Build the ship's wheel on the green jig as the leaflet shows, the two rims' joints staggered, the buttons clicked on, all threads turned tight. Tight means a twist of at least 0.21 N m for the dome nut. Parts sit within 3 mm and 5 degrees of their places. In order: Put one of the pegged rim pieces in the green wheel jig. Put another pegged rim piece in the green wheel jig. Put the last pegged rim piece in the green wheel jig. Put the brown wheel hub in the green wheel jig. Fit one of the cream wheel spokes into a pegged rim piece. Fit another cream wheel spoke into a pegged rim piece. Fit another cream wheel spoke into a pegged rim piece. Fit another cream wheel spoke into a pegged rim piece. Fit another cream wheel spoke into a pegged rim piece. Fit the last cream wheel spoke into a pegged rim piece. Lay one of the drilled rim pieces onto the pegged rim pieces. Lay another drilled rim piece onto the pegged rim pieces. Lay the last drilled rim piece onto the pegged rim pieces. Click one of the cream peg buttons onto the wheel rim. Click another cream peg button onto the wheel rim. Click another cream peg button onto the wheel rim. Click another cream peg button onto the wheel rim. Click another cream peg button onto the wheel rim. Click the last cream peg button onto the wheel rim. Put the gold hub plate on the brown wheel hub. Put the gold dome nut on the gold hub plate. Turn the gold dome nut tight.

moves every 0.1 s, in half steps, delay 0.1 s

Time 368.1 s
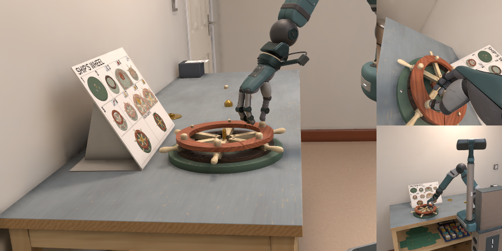C515 R537583574501600500412501453023t515527624i524565625m506566626e614467620

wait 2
R502486516500502500500t501497501i500505500m500505500
R503454536500506500500t501496501
R507454568499512502500t500495500
R515482599499518502500
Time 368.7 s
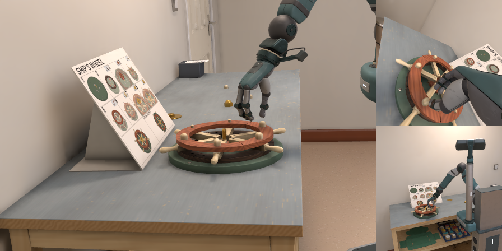C515 R537579578502600501411502455028t516526625i524569625m506569626e617465623

R512506613500522500500
R511510615500524500500
R513510616500524500500
R513510616500526500500
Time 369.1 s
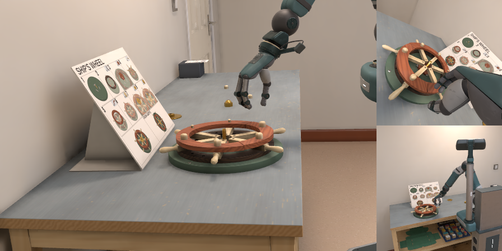C515 R540578599501600500405501469033t515523625i524570625m506571626e623461631

R511510619502526500500
R510510619502526500500
R512510621502528500500
R512510621500530500500
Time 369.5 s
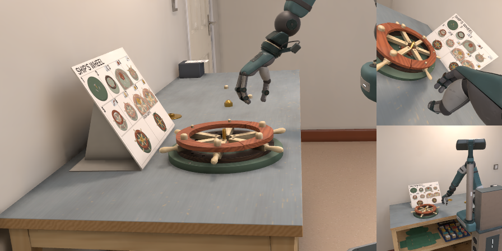C515 R543580622501600500401501487033t515523625i524570625m506571626e626459638

R512510621502530500500
R512510621502530500500
R512510621502530501500
R514510620502530501500
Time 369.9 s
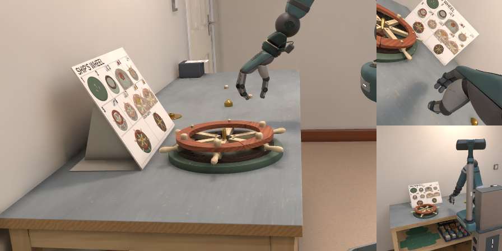C515 R545582646501600499400501509033t515523625i524570625m506571626e627459643

R514510620502530500500
R512510623502530500500
R512510623502530500500
R514510622502528500500
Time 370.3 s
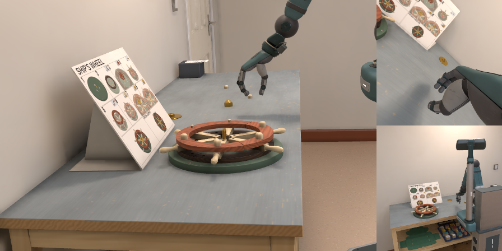C515 R548584669501600499405501530033t515523625i524570625m506571626e625460650

R514510622502528500500
R516510622502528500500
R516510620502526501500
R516510620502524501500
